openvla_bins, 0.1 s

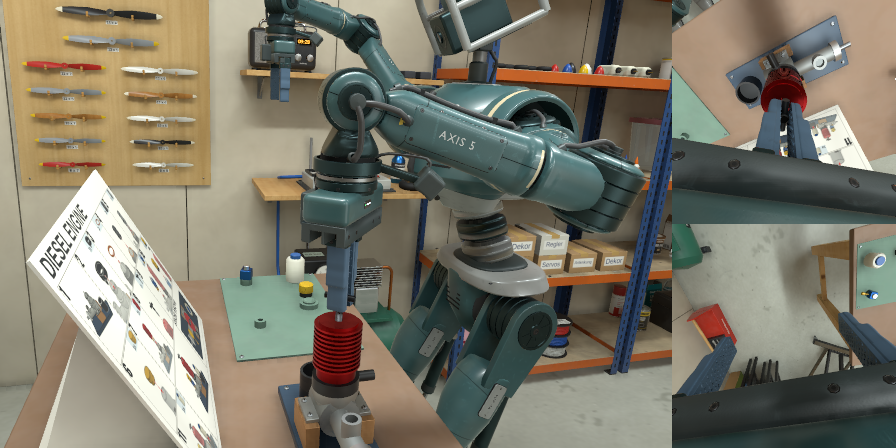R -135 -305 1247, -5 96 26, 29 26 -92, 110. L 5 79 572, -5 97 26, -39 22 -89, 9. Base. Camera 403, 5 -96 -26

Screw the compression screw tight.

128 128 128 128 128 128 255 128 128 128 126 167 138 15 128 128 128
